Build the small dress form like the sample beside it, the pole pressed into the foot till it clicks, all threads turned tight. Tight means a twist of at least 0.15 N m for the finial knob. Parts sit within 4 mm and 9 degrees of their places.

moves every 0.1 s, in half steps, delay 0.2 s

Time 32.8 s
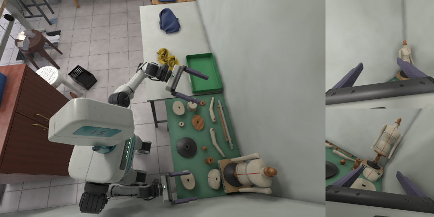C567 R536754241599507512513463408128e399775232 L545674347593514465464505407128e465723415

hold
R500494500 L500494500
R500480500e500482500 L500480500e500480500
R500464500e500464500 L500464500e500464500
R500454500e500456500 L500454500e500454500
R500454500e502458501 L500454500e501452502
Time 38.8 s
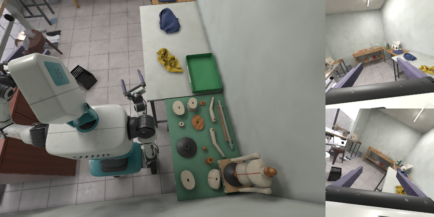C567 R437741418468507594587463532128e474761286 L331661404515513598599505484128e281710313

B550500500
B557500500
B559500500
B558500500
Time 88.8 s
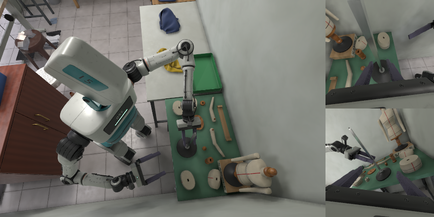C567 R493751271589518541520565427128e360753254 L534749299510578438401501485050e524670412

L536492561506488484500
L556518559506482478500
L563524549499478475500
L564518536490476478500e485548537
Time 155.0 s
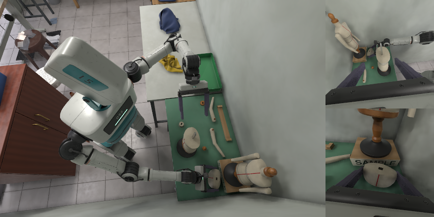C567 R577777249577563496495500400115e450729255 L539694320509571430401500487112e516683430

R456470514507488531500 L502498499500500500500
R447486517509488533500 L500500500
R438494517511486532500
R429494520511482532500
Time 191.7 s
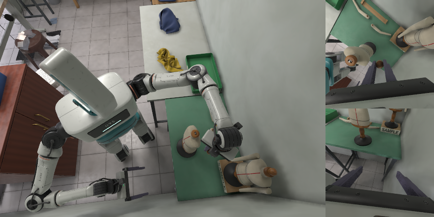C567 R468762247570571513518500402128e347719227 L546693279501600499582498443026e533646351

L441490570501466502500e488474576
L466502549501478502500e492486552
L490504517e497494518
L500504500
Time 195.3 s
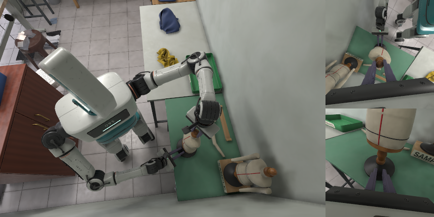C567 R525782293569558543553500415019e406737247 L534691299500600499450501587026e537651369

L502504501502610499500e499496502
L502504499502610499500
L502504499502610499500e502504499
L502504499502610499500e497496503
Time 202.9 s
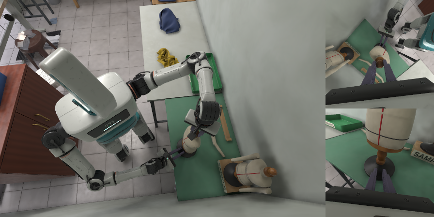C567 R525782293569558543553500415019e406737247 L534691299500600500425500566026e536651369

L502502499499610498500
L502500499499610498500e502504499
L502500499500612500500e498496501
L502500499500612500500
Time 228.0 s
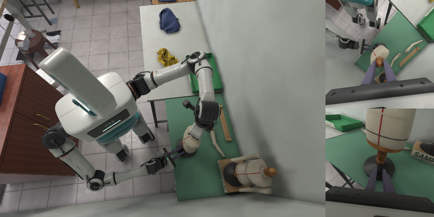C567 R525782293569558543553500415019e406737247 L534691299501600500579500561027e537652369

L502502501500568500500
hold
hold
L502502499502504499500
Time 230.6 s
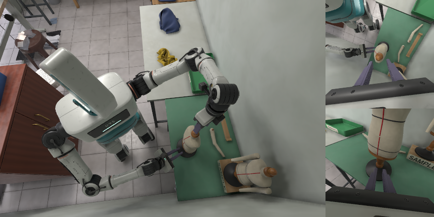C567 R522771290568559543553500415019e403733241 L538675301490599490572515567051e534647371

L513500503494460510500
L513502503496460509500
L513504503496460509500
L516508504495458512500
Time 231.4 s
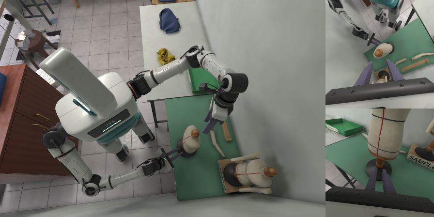C567 R522771290568559543553500415019e403733242 L544677302485595474516528595051e536652379

L519518503497460511500
L520520505497460511500
L522524504495460512500
L521526502495460512500
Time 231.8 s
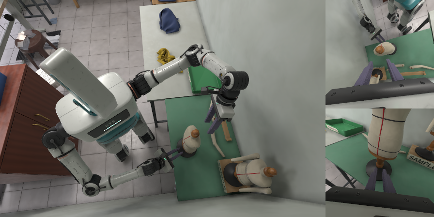C567 R522771290568559543553500415019e403733241 L548681303486594468488530595051e536656385

L521528502497460511500
L523532502497460511500
L524534504497460511500
L526536503497460511500
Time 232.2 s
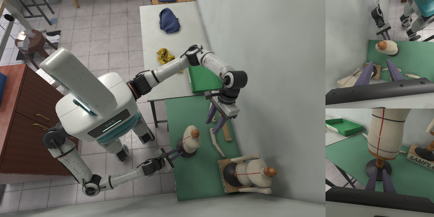C567 R522771290568559543553500415019e403733241 L553687303488592461458531585051e537662390

L526540503497460511500
L526544503497460511500
L526546503499460511500
L528550503499458511500
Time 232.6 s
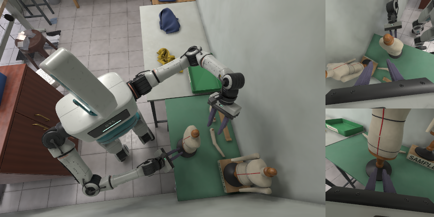C567 R522771290568559543553500415019e403733241 L558696304493590456431528567051e537670395

L528554503497458511500
L528558503497460511500
L528562503499460511500
L530564502499460511500
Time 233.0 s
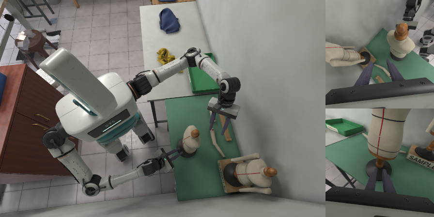C567 R522771291568559543553500415019e403733241 L565709305500589454410521539051e536677399

L530568502499460511500
L530574502499460511500
L529580500499458511500
L529584500499458511500
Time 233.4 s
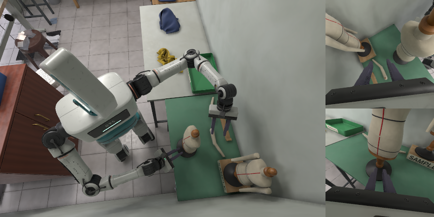C567 R522771290568559543553500415019e403733241 L572725305507589454401513509051e536682402

L529588500498460509500
L529594498498460509500
L528602496501458510500
L528608496500458508500
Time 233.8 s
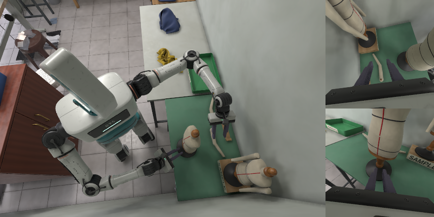C567 R522771290568559543553500415019e403733241 L577742305513589457402506482051e536684402

Re500498500 L528614494500460508500e516504467
L521610494502462508500e520508461
L512570497501476504500
L505520496
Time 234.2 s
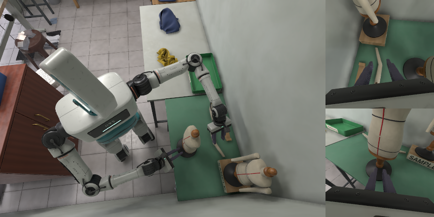C567 R522771290568559543553500415019e403733241 L583769304520591464413500451051e539685394

hold
L500498500
hold
hold
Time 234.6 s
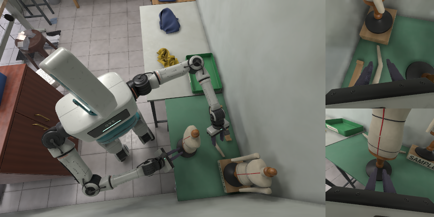C567 R522771290568559543553500415019e403733241 L583769304521591463413500450051e540685393

hold
L498498501
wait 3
L507526490
L513552480
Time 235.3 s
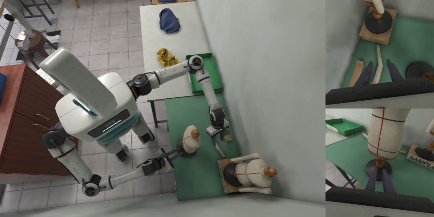C567 R522771290568559543553500415019e403733241 L583770303521591463413500450051e540685394

L516562475
L514558477
L512548482
L508536485
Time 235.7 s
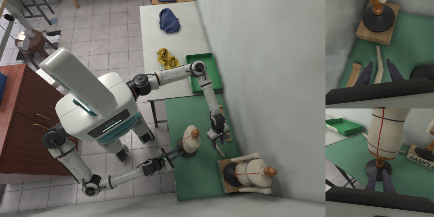C567 R522771290568559543553500415019e403733241 L586781299521591463413500450051e543686384

L504518491
L501506498
hold
L500498500500500500460
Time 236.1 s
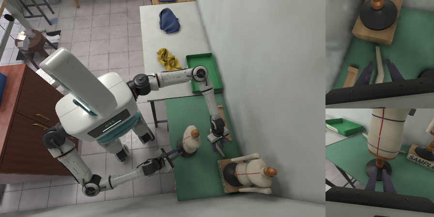C567 R522771291568559543553500415019e403733241 L587786297521591463413500450051e544688380

L500498500500500500460
L500500500500500500460
hold
L500500500500500500462
hold
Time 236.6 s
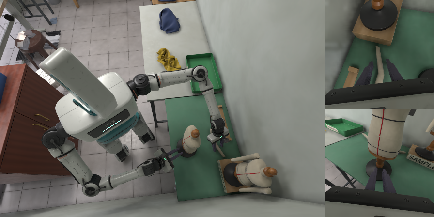C567 R522771290568559543553500415019e403733241 L587786297521591463413500450028e544688380

hold
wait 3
R474496526500502500500 L500464500
R452490553 L497430503
R458480572500504500500 L480414518500502500500
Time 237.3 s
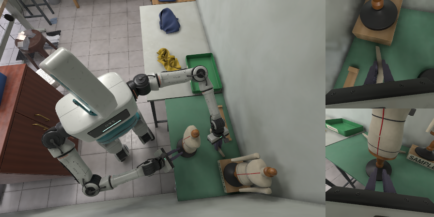C567 R518770294569559543553500415019e402734241 L587781297521591463413500450018e544687381

R477474581 L464418535500506500500
R491468586500502500500 L451424549500508500500
R496462582500504500500 L445434550501510502500
R497452571500504500500 L462460533
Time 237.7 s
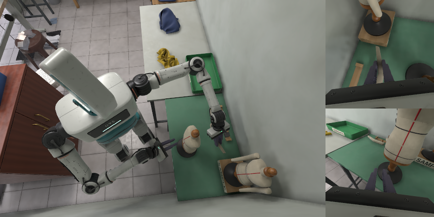C567 R513765309570559541551500414019e402738245 L581765303520590462412500453018e538686396

R498450559500504500500 L487488512502502501500
R501468533
R501488512
hold
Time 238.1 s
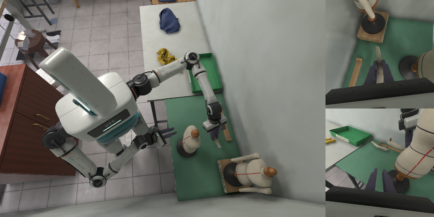C567 R513756322571559539548500412019e408739252 L576760308519591462410500455018e536687402

hold
hold
B500500503
B500500508
B500500514
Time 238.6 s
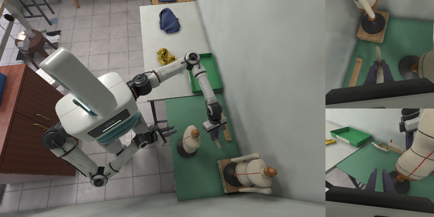C567 R513756322571559539549500413019e409739252 L576760308519591463411500455018e535687402

B500500520
L501500502 B499500526
B499500532
R499500502 B499500537
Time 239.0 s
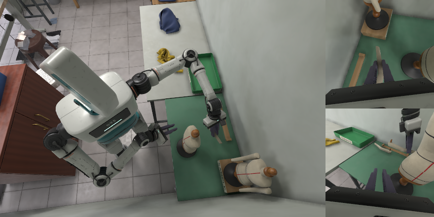C567 R514756328568559543554500416019e414739252 L577760318521591464413500450018e531687409

B500500542
B500500547
L499500502 B499500552
B499500556
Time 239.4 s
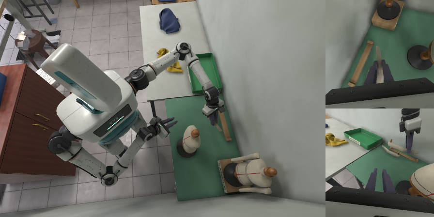C567 R514756341562559552564500423019e424739253 L579760339525591467420500439018e521687424

B499500560
B499500565
B499500569
R501500502 B499500572
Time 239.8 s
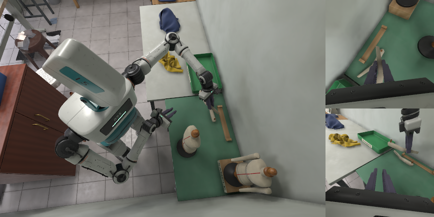C567 R511756360552559562577500436019e440739257 L575760370531591472433500426018e504687443

B498500574
B498500577
B499500580
L501500502 B499500582
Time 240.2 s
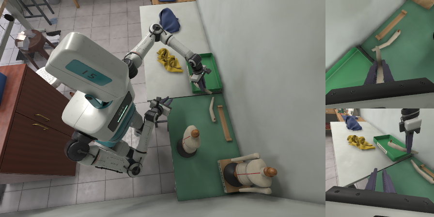C567 R502756386534559573591500458019e457739266 L561760412537591480454500411018e477687462

B499500583
R498498501 B499500584
B498499584
B498500585
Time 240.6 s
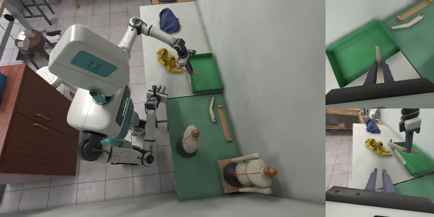C567 R487756408515559579598500482019e474739281 L538760448541591491478500402018e444687475

B499500585
B499500584
B499500583
B498500582
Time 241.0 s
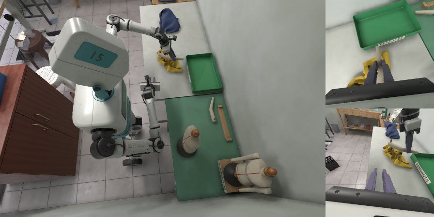C567 R469756424496559581600500505019e486739299 L510760474542591500500500400018e407687479

B498500580
B499500578
B499500576
B499500573
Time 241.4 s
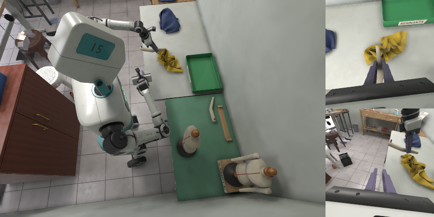C567 R446756436477559577596500529019e493739319 L473760495541591510525500403018e373687474

B499500569
B499499565
R502500499 B499499562
B499500558
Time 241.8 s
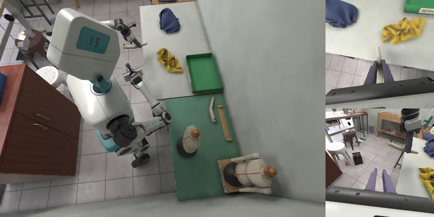C567 R425756441461559571587500549019e495739337 L439760504538591519545500411018e345687463

L502500499 B499501553
L502500499 B499500548
B499500543
B499500538
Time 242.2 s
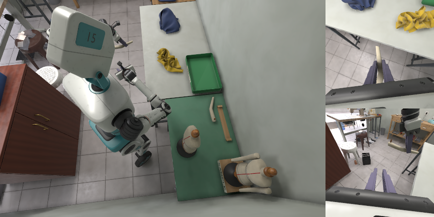C567 R407756442450559563578500562019e494739351 L411760507534591525559500419018e325687451

B500500533
B500500527
R502500499 L502500499 B500500522
R502500499 B500500516
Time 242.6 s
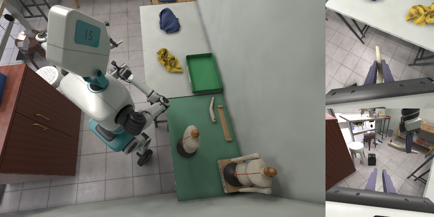C567 R397756442443559558571500570019e492739360 L394760506531591528567500426018e314687442

R502500499 L502500499 B500500510
L502500501
hold
hold
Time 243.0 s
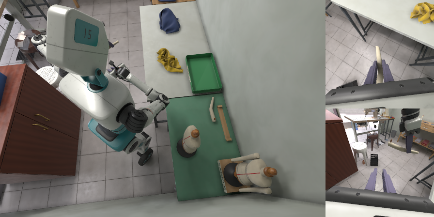C567 R394756441441559556569500572019e492739363 L388760506530591529569500428018e311687439

hold
R534476488490506494538 L528488465489494505500
R570450474480512487500 L555474431477488508500
R587440468477512486500 L568466417472488512500
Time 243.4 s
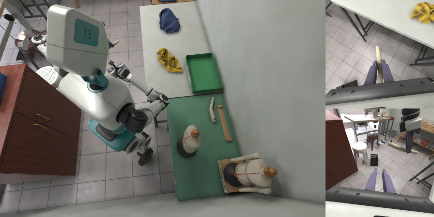C567 R398752439445563555571501570019e493738363 L392759501528593525572497430018e312686440

R587442468477512486500 L568468415470488510500
R585442468479512483500 L566468415472488510500
R584442466481512483500 L566468417472486510500e563464539
R584440464481512483500 L566468417472486510500
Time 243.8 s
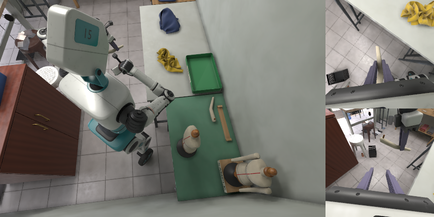C567 R417739432458577548578503563057e502726367 L407751482518598507579490439018e323681449

R584440464481512484500 L566468417472488510500
R583440462483512484500e541428505 L566468417472488510500
R582440461485510483500e553396498 L566466417472486510500
R582440461485510483500e566378482 L568464417472486510500
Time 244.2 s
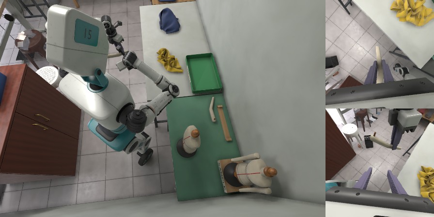C567 R433728426469585542582502557057e509713370 L420745467512599490584485449018e339674457

R582438459487510483500e560376469 L568466417474488509500
R579438457487510485500e552376455 L566466417474488509500e544492509
R577438456489510484500e542388449 L566464417471486508500e572484507
R575436454492510486500e532402443 L568464417472488510500e578482503
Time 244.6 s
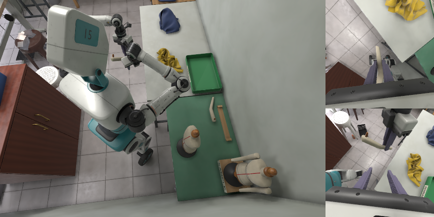C567 R453713416485592535587496549057e522686363 L436737446506595469591482463018e356670461

R573438451494510485500e526408437 L571464418472488510500e577488499
R571438449496510485500e521410426 L568464417472486510500
R567434448496510485500e514416423 L567462419472486510500
R564434445498510486500e509426419 L568464417473486507500
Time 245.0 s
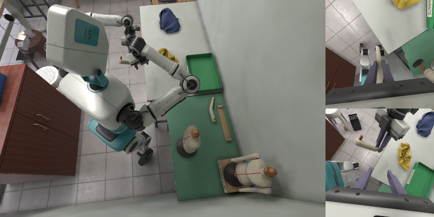C567 R467701406496595532589489544057e529666349 L450729430503588452595483474018e373667461

R561434442501510487500e503434414 L569462419473486507500
R556432439505510486500e498442411 L569462419472486510500
R549430437507512488500e493448408 L569462419472486510500
R542430434509512487500e488454406 L571462418473486507500
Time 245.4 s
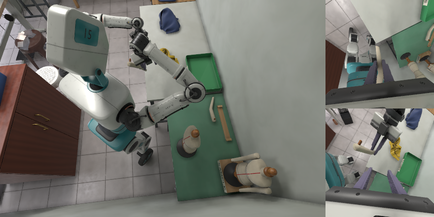C567 R481684392510593534591478535057e530651330 L467720410503574433599487489018e388668458

R535430432511510489500e488466410 L571460418473486507500
R526430430514510490500e486476411 L569460421472486510500
R520430428516512491500e482482414 L569460421472486510500
R511430426519512495500e483492424 L569462421472486510500
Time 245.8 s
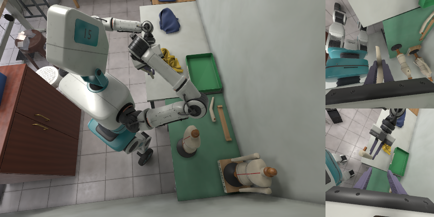C567 R488670379519589541591469526057e528643309 L481713395505561421600492500018e403671453

R501436429519512495500 L571460420473486507500
R500462456512508497500 L572460422473486507500
R501488487 L567464427474486509500
R501500502 L542478457483492507500
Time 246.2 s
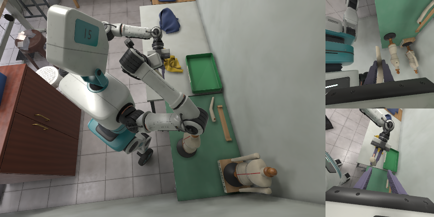C567 R489658365525582551592463514057e525642296 L498703375510542410599501512018e415675446

hold
L500498500499498498500
hold
hold
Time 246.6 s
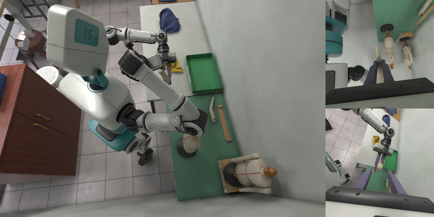C567 R489658365525583550592463515057e525642296 L502701372512538408599504514018e419677443

hold
hold
R506524515
R514548529
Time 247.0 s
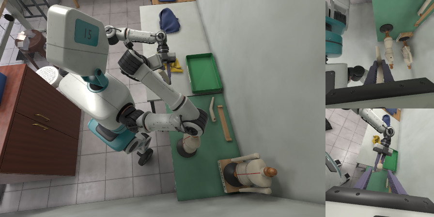C567 R489658366525583550592463515057e525642296 L502701372512538408599504514018e419677443

R520556534
R517552533501502502500
R511544526
R510534520500500500500
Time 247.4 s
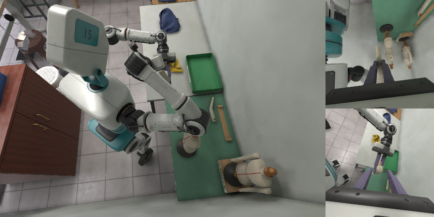C567 R493670373525583550592464514057e528647298 L502701372512538408599504514018e419677443

R507518510
hold
hold
R498500501500500500460
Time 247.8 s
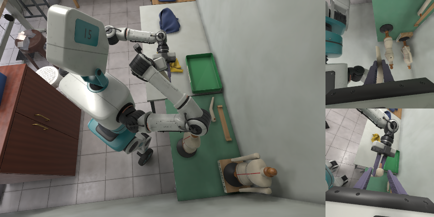C567 R494673375525583550592463514057e530649298 L502701372512538408599503514018e419677443

R500500500500500500460
R500500500500500500460
hold
R500500500500500500460
R500500500500500500468
hold
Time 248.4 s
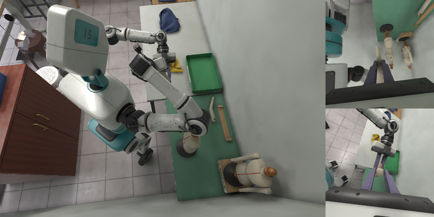C567 R494673375525583550592463514026e530649298 L502701372512538408599503514018e419677443

hold
hold
hold
L500500500500500500537
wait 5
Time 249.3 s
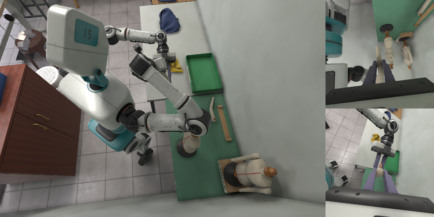C567 R494673375525583550592463514026e530649298 L502701372512538408599503514054e419677443

hold
hold
L498494517
L494480547
L492470569
